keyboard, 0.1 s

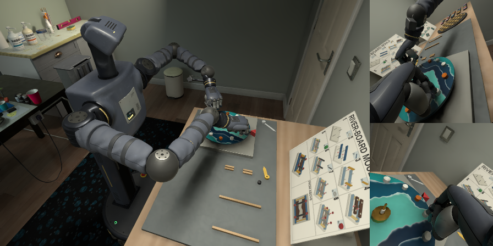R 223 663 713, 29 95 14, 93 -31 18, 0, tips 21 44 80, 17 50 125, 6 44 74, -10 40 66, -22 39 60. L 100 663 865, 0 95 -32, -18 31 93, 0, tips 21 -44 80, 17 -47 124, 6 -44 74, -10 -40 66, -22 -39 60. Base. Camera 742, -3 64 77, 100 5 0

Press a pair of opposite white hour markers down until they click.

R> f4 L> f4
